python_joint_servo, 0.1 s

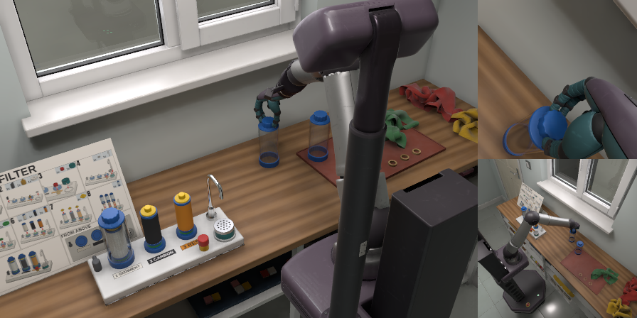R joints 17 39 -2 82 39 33 -61, 661 -122 968, 0 0 -100, 97 25 0, 35, tips 15 21 124, 24 71 125, 6 71 125, -10 40 58, -21 40 53. Torso joints 666. Base. Camera -507 595 1868, 70 -37 -61, -49 -87 -4
arm.servo_j([0.304, 0.675, -0.029, 1.435, 0.688, 0.570, -1.072])
arm.gripper.move(0.035)
arm.move_thumb(0.015, 0.021, 0.124)
arm.move_index(0.024, 0.071, 0.125)
arm.move_middle(0.006, 0.071, 0.125)
arm.move_ring(-0.010, 0.040, 0.058)
arm.move_little(-0.021, 0.040, 0.053)
torso.move(0.666)
base.move(0.000, 0.000, 0.000)

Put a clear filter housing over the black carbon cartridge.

arm.servo_j([0.282, 0.628, -0.045, 1.431, 0.659, 0.621, -1.036])
arm.gripper.move(0.020)
arm.move_thumb(0.016, 0.031, 0.122)
arm.move_index(0.023, 0.065, 0.124)
arm.move_middle(0.006, 0.065, 0.123)
arm.move_little(-0.021, 0.041, 0.052)
